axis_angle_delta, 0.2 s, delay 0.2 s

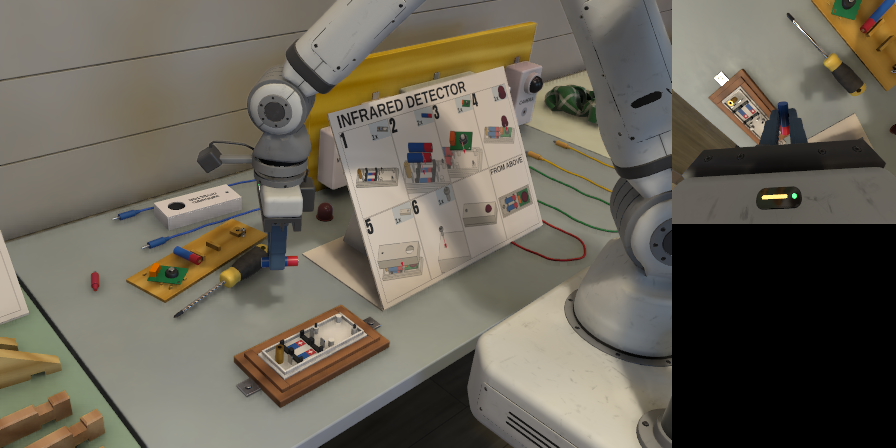R 427 296 115, 1 1 -100, 85 -52 1, 13. Base. Camera -181 774 631, 62 -60 -51, -66 -74 6

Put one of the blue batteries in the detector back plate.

position: -9.0 2.0 -1.1; rotation: -0.01 0.01 1.00 28.1; gripper: 0.0
base: 0.0 0.0 0.0
